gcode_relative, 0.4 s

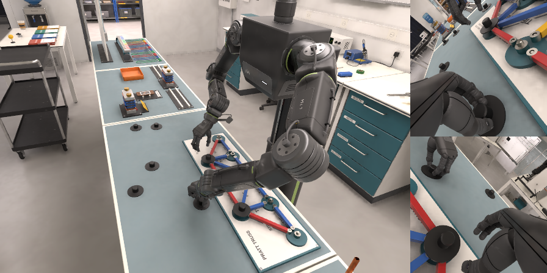R 289 -89 77, 0 3 -100, 96 28 1, 43, tips 12 11 104, 20 67 106, 5 67 106, -8 34 52, -18 33 48. L 385 145 17, 0 -1 -100, -10 99 -1, 19, tips 13 -19 105, 20 -51 106, 6 -52 106, -8 -33 55, -18 -33 50. Base. Camera 639 757 737, -33 -77 -55, -93 37 3

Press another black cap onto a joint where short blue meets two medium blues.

T1 G91 G1 X33.0 Y-90.5 Z0.6 A-0.5 B0.1 C0.0 S43.5
T1 M100 (ring) 0.0 -0.3 2.2
T1 M100 (little) -0.6 0.4 1.1
T2 G91 G1 X-29.2 Y12.8 Z53.3 A0.0 B0.0 C0.0 S1.6
T2 M100 (thumb) 1.5 -15.5 -5.0
T2 M100 (index) -1.6 6.8 -2.7
T2 M100 (middle) -0.8 6.5 -3.8
T2 M100 (ring) 0.0 0.0 -3.3
T2 M100 (little) 0.8 0.0 -1.8
